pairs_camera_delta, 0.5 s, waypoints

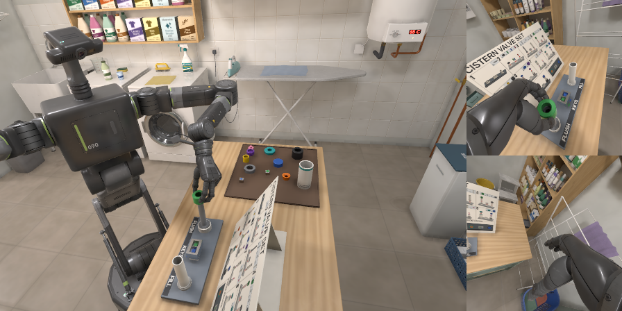R -442 117 465, 6 82 57, 59 43 -68, 96, tips 15 -12 123, 21 106 124, 4 106 125, -13 107 122, -28 104 102. L -115 136 900, -27 90 35, -58 -44 68, 37, tips 15 -19 124, 24 -71 125, 6 -71 125, -10 -43 56, -22 -42 51. Base. Camera 1654, -6 -82 -57

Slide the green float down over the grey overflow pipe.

R: position x=+0 y=+0 z=+0 rotation rx=+0.0 ry=+0.0 rz=+0.0 | L: position x=+5 y=+61 z=+42 rotation rx=-1.5 ry=-1.3 rz=+1.3 grip=-14 thumb thumb_x=+1 thumb_y=-17 thumb_z=-3 index index_x=-1 index_y=+8 index_z=-2 middle middle_x=+0 middle_y=+8 middle_z=-3 ring ring_x=+0 ring_y=+1 ring_z=+0 little little_x=+1 little_y=+0 little_z=+0 | base forward=+0 left=+0 turn_left=+0.0
